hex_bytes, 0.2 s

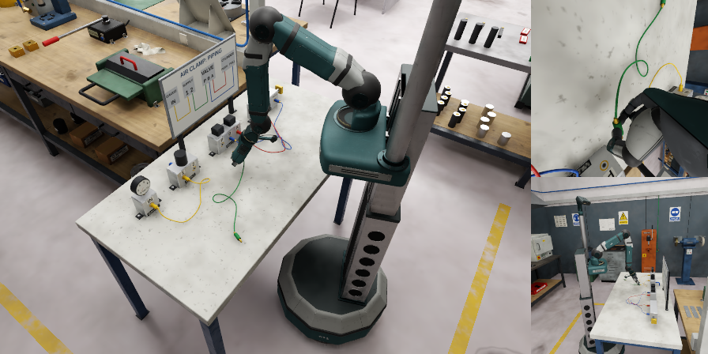R -117 1027 1105, -27 67 69, -49 52 -70, 3, tips 18 34 106, 19 58 108, 6 45 62. Base. Camera 1105, 0 72 69, 100 0 0

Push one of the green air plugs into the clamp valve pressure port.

800800800800800800FFF800800800800800800800800800800800800
